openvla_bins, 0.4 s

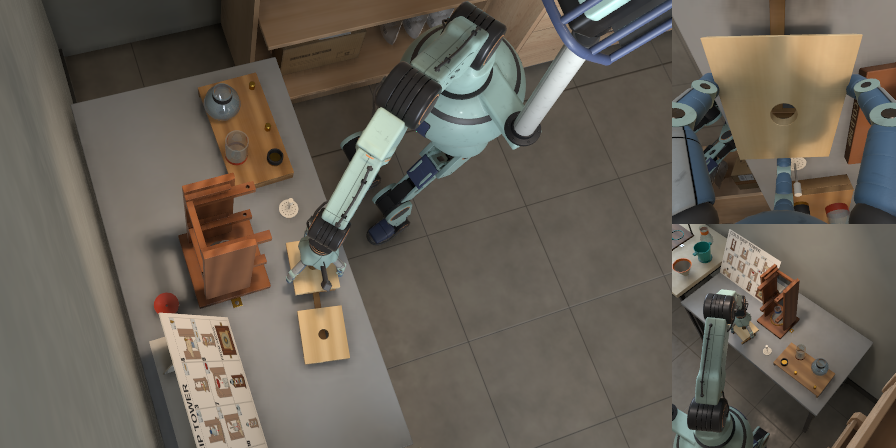R -58 92 1958, -17 32 93, -93 -37 -5, 119, tips 0 -71 148, 59 35 148, -55 32 149. Base. Camera 1945, 14 -32 -94

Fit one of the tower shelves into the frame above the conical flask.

108 81 87 129 124 111 188 128 128 128 128 128 128 128 128 128 128 128 128
